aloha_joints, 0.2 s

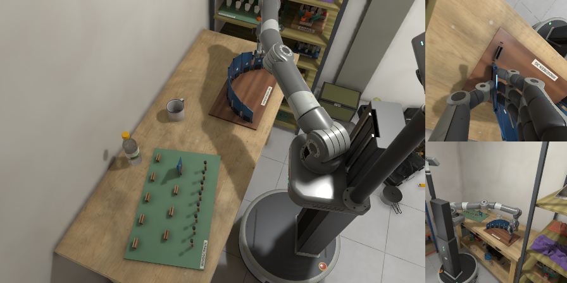R joints 54 80 -68 36 31 112 129, 316 -694 130, 1 10 -99, -30 95 9, 0, tips 0 -12 175, 30 8 178, 0 8 178, -30 10 178. Torso joints 860. Base. Camera 361 697 1338, 9 -55 -83, -99 -15 0
[0.941, 1.394, -1.183, 0.628, 0.537, 1.948, 2.258, 0.00, 0.000, -0.012, 0.175, 0.030, 0.008, 0.178, 0.000, 0.008, 0.178, -0.030, 0.010, 0.178, 0.860, 0.000, 0.000, 0.000]

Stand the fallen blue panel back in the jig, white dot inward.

[0.929, 1.412, -1.204, 0.597, 0.514, 1.949, 2.298, 0.00, 0.000, 0.003, 0.168, 0.030, -0.003, 0.173, 0.000, 0.003, 0.175, -0.030, 0.001, 0.174, 0.860, 0.000, 0.000, 0.000]
